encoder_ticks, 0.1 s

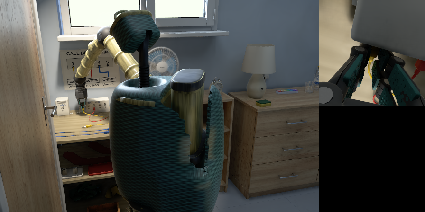R joints 136 26 -21 83 -4 -47 31, 740 -662 53, 1 -1 -100, -88 -47 0, 13. Torso joints 488. Base. Camera -284 1026 707, 24 -92 -32, -97 -25 -1
3596,2348,1807,2992,2004,1518,2402,13,488,0,0,2048

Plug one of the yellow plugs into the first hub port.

3596,2348,1807,2992,2005,1518,2402,27,488,0,0,2048
